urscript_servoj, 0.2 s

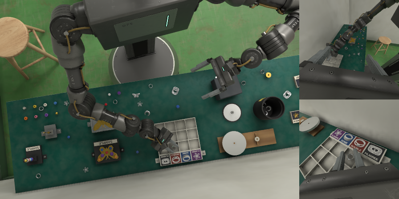R joints 39 17 -71 78 -8 -31 -128, 613 10 39, 63 51 -59, 63 -78 0, 27. L joints 52 70 -51 144 -39 7 -114, 363 154 365, 14 -89 -44, -97 -4 -22, 110. Torso joints 842. Base. Camera 476 -79 1354, -10 3 -99, 26 97 0
servoj([0.6752, 0.2902, -1.2416, 1.3633, -0.1448, -0.5333, -2.2367]) # right
rq_move(192) # right
servoj([0.9100, 1.2189, -0.8921, 2.5104, -0.6727, 0.1308, -1.9841]) # left
rq_move(0) # left
set_torso([0.842])
set_base([0.000, 0.000, 0.0000])

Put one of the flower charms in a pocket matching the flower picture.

servoj([0.6816, 0.3626, -1.2111, 1.5011, -0.1902, -0.6165, -2.1851]) # right
servoj([0.9117, 1.2168, -0.8921, 2.5117, -0.6745, 0.1284, -1.9817]) # left
set_base([0.000, 0.000, 0.0004])
